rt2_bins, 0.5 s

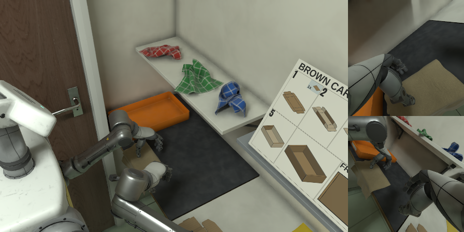R 436 83 151, 21 12 -97, 85 47 24, 41, tips 14 22 135, 25 79 135, 6 79 135, -11 80 131. L 524 325 53, 0 0 -100, -100 2 0, 76, tips 11 -5 134, 25 -97 136, 7 -97 136, -12 -98 131. Base. Camera 96 -624 1108, 39 67 -64, 86 -51 -1

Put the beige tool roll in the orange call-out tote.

0 128 128 128 128 128 128 155 128 128 128 128 128 128 128 128 128 128 128 128 127 128 115 128 128 128 68 128 128 128 128 128 128 128 128 128 128 128 128 128 128 128
